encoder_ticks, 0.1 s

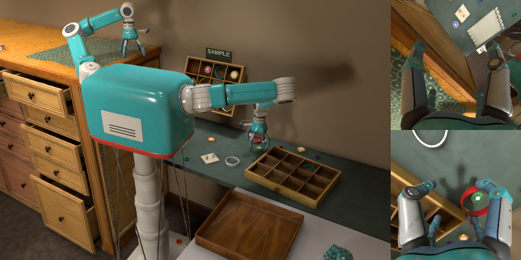R joints 69 80 -99 108 86 -54 59, 383 -414 82, -1 1 -100, 96 -29 -1, 95, tips 0 -54 123, 54 0 123, 0 55 123, -54 0 123. L joints 98 75 -60 106 -63 109 -31, 386 289 461, 0 0 -100, 0 -100 0, 126, tips 0 73 123, 73 0 123, 0 -73 123, -73 0 123. Torso joints 539. Base. Camera -1083 -797 1021, 78 38 -50, 43 -90 -2
2831,2964,923,3274,3022,1429,2720,95,0,-54,123,54,0,123,0,55,123,-54,0,123,3159,2907,1367,3259,1328,3287,1694,126,0,73,123,73,0,123,0,-73,123,-73,0,123,539,0,0,2048

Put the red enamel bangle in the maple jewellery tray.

2800,3026,927,3244,3060,1451,2598,92,0,-54,123,52,0,124,0,51,123,-54,0,123,3159,2907,1367,3259,1328,3287,1694,126,0,73,123,73,0,123,0,-73,123,-73,0,123,539,0,0,2048
